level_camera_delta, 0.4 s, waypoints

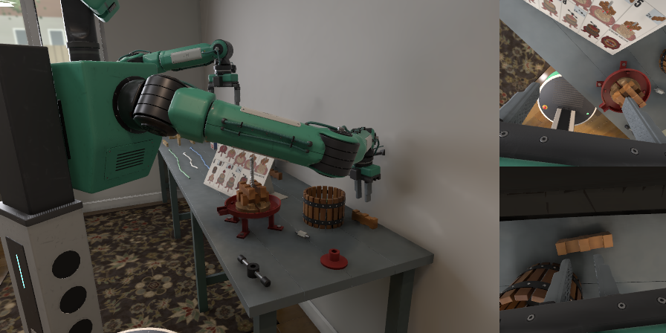R 386 407 1046, 10 99 5, 48 0 -88, 29. L -102 101 1273, 0 100 0, 84 0 -54, 110. Base. Camera 512, -1 27 96, 100 3 0

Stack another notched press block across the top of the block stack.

R506513500500500500540 L500500500500500500500 B500500500
